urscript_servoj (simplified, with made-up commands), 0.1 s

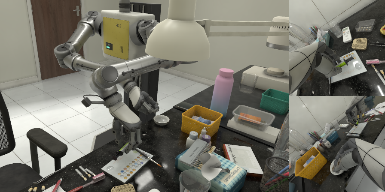R joints 75 -11 -79 79 -144 32 -66, 290 467 69, -52 70 -50, 83 54 -12, 0, tips 18 43 122, 19 61 124, 7 48 69, -11 46 61. L joints 62 78 -68 83 -118 98 -55, 579 556 66, 4 -1 -100, 26 -97 2, 10, tips 16 -36 134, 26 -63 135, 7 -63 135, -11 -47 60. Torso joints 619. Camera 1023 999 534, -70 -59 -41, -66 75 5
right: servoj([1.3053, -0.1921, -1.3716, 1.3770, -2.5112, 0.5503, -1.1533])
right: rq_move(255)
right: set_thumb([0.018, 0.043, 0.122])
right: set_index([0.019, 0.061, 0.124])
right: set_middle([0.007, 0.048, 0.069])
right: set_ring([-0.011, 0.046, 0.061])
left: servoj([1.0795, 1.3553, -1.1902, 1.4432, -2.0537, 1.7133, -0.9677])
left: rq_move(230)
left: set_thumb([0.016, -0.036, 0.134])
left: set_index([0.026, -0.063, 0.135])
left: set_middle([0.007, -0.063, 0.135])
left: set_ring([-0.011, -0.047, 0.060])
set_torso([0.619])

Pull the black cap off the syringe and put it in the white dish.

right: servoj([1.2883, -0.2151, -1.3848, 1.3455, -2.5303, 0.5369, -1.1526])
right: set_thumb([0.017, 0.048, 0.120])
right: set_index([0.020, 0.056, 0.121])
right: set_middle([0.007, 0.048, 0.068])
left: servoj([1.0667, 1.3388, -1.2025, 1.4408, -2.0808, 1.6988, -0.9548])
left: rq_move(255)
left: set_thumb([0.010, -0.054, 0.128])
left: set_index([0.025, -0.054, 0.132])
left: set_middle([0.006, -0.056, 0.132])
left: set_ring([-0.011, -0.046, 0.061])
